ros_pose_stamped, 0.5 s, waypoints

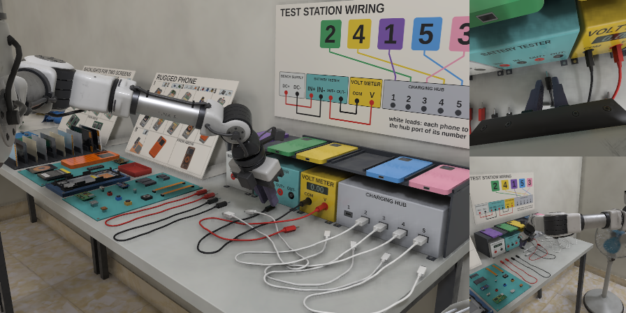R 868 -70 30, 48 -11 -87, -23 -97 -1, 18. Camera -11 -479 407, 84 47 -27, 49 -87 -1
pose: {position: {x: 0.8682, y: -0.0704, z: 0.0304}, orientation: {x: 0.960, y: -0.114, z: 0.255, w: 0.027}}
gripper: {position: 0.0182}

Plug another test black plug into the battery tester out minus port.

pose: {position: {x: 0.8685, y: -0.0700, z: 0.0166}, orientation: {x: 0.960, y: -0.113, z: 0.255, w: 0.027}}
gripper: {position: 0.0003}
